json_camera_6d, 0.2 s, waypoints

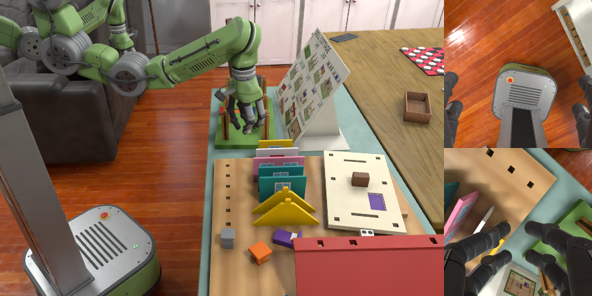R 68 -64 1015, 8 80 60, -61 -44 66, 15, tips 18 -15 147, 18 15 147, -18 16 147, -18 -16 146. L -381 -312 1445, 4 82 57, 82 30 -49, 126, tips 18 74 147, 18 -74 147, -18 -74 147, -18 74 147. Base. Camera 679, -4 -82 -57
{"right": {"position": [0.068, -0.064, 1.015], "rotation": [-0.792, 0.418, -0.446, -0.606, -0.439, 0.663], "gripper": 0.015, "thumb": [0.018, -0.015, 0.147], "index": [0.018, 0.015, 0.147], "middle": [-0.018, 0.016, 0.147], "ring": [-0.018, -0.016, 0.146]}, "left": {"position": [-0.381, -0.312, 1.445], "rotation": [0.574, -0.486, 0.659, 0.818, 0.297, -0.493], "gripper": 0.126, "thumb": [0.018, 0.074, 0.147], "index": [0.018, -0.074, 0.147], "middle": [-0.018, -0.074, 0.147], "ring": [-0.018, 0.074, 0.147]}, "base": [0.000, 0.000, 0.000]}

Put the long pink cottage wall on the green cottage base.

{"right": {"position": [0.102, -0.028, 0.964], "rotation": [-0.981, 0.156, -0.117, -0.185, -0.552, 0.813], "gripper": 0.015, "thumb": [0.018, -0.015, 0.147], "index": [0.018, 0.015, 0.146], "middle": [-0.018, 0.015, 0.146], "ring": [-0.018, -0.016, 0.146]}, "left": {"position": [-0.381, -0.312, 1.446], "rotation": [0.580, -0.481, 0.658, 0.814, 0.304, -0.495], "gripper": 0.126, "thumb": [0.018, 0.074, 0.147], "index": [0.018, -0.074, 0.147], "middle": [-0.018, -0.074, 0.147], "ring": [-0.018, 0.074, 0.147]}, "base": [0.000, 0.000, 0.000]}
